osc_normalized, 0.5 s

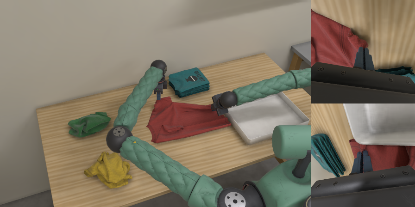R 756 -57 23, 58 1 -82, -82 0 -58, 4. L 907 219 70, -1 0 -100, 93 -38 -1, 2. Base. Camera -450 739 1389, 68 -25 -68, -35 -94 -1

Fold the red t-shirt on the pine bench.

[0.000, 0.000, 0.000, 0.000, 0.000, 0.000, 0.88, 0.074, -0.012, -0.127, -0.005, 0.004, -0.067, 0.99, 0.000, 0.000, 0.000]
